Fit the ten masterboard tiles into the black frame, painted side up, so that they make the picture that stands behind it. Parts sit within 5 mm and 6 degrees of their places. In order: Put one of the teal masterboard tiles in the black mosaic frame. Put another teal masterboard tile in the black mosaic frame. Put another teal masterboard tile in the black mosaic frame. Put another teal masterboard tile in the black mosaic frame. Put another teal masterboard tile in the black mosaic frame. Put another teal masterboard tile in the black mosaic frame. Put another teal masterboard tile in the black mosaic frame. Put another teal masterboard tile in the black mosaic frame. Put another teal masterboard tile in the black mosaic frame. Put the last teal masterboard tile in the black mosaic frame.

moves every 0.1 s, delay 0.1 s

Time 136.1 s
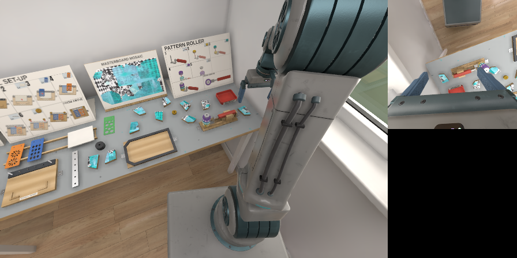C555 R557624369500600499400500491110e532524296

hold
B505500506
B519500519
B535501537
B547502549
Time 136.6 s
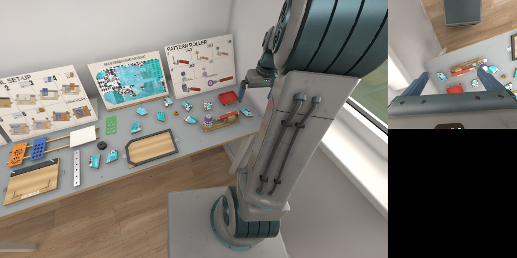C555 R557624369500600500400500491110e532524295

R498501502 B548502551
B540502541
B523501524
R501499498
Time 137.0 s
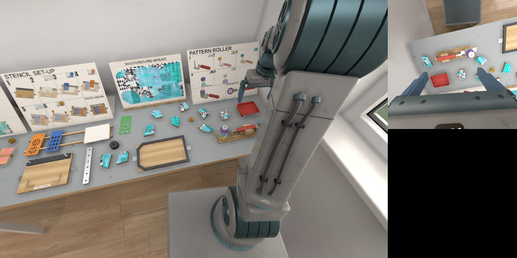C555 R557624369500600499400500491110e533524294

R502499497
hold
hold
hold
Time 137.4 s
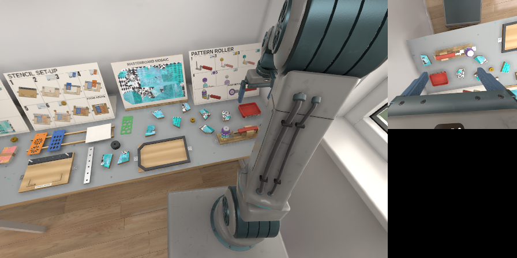C555 R557624369500600499400500491110e532524296

hold
R497513509500500500460
R493528519501499500500
R489543528
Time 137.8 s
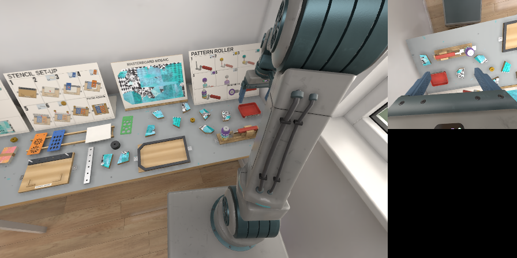C555 R556627371500600499400500491083e532524298

R487548532
R487551533500499500500
R486552534
R486552534501498500500
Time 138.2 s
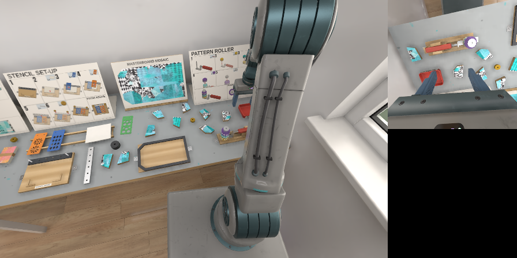C555 R551647384500600499401500489070e531532316

R486552535
R487552535
R487551533500499501500
R489544526
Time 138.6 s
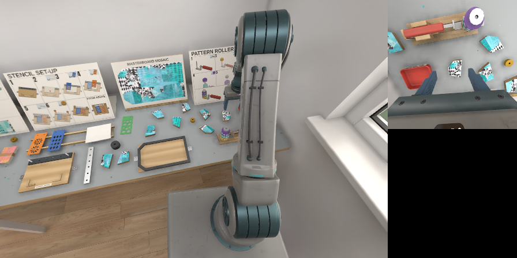C555 R546668398500600499401500487070e530546334

R493534518
R497519509
hold
hold
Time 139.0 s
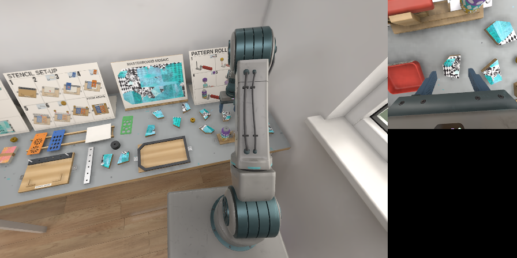C555 R544680404500600499401500486070e530558345

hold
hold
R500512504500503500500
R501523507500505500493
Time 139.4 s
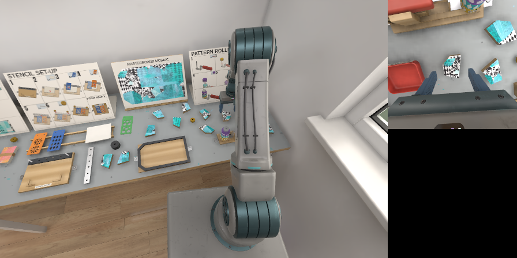C555 R544680404500600500401500487070e530558345

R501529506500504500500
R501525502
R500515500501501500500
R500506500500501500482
